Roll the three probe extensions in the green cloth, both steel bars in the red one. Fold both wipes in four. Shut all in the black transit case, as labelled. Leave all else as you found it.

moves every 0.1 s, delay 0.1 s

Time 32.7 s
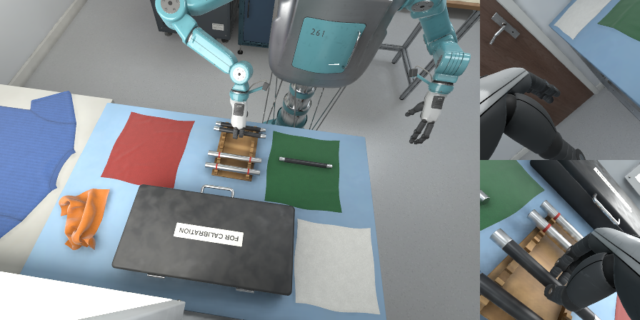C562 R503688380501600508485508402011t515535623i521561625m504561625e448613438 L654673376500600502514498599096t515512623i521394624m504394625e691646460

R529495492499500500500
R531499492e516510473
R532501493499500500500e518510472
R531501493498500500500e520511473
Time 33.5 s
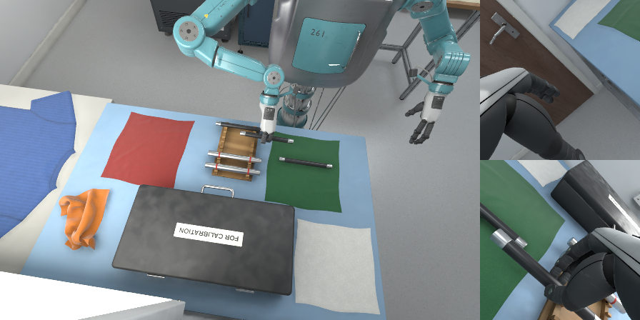C562 R529688373501600505485505401011t515535623i521560625m504561625e463622416 L654673376500600502514498599096t515512623i521394624m504394625e691646460

R531501494498500500500
R531501493
R532501492499500500500
R532501492499500500500
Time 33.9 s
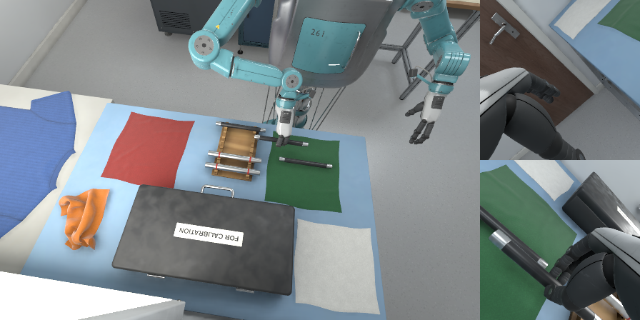C562 R542689370501600503484503401011t515534623i521560625m505561625e475627407 L654673376500600502514498599096t515512623i521394624m504394625e691646460

R531501493498500500500
R531500493
R531501493
R531503493499500500500
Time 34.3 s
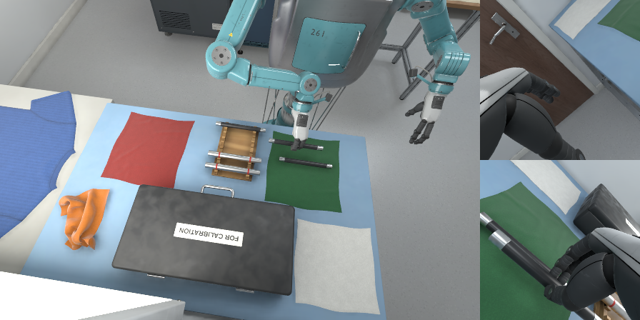C562 R556689366500600502484502401011t515534623i521560625m505561625e488630401 L654673376500600502514498599096t515512623i521394624m504394625e691646460

R527510494498500500500
R521517496e524501492
R511522498e516500495
R504522498
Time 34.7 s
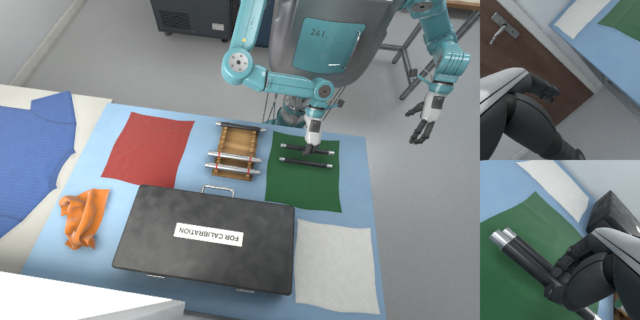C562 R565695364500600500484500401011t515534623i521560625m505560625e498631398 L654673376500600502514498599096t515512623i521394624m504394625e691646460

R500518500
R500513501
R500507500
Rt500515495m500492497
